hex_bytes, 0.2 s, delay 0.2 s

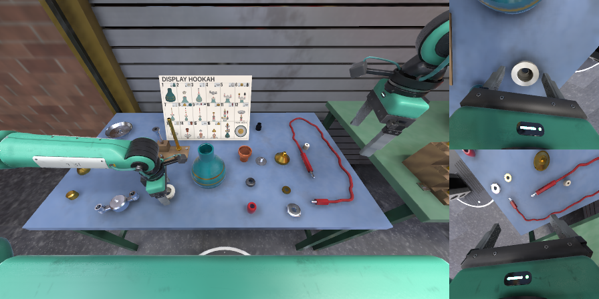R 355 264 287, 0 100 0, 34 0 94, 110. L -216 514 256, 0 100 0, 25 0 -97, 82. Base. Head 0 48. Camera 545, 0 75 67, 100 0 0

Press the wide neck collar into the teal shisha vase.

8008008008008008000008028027FA80080080093D800800800800800
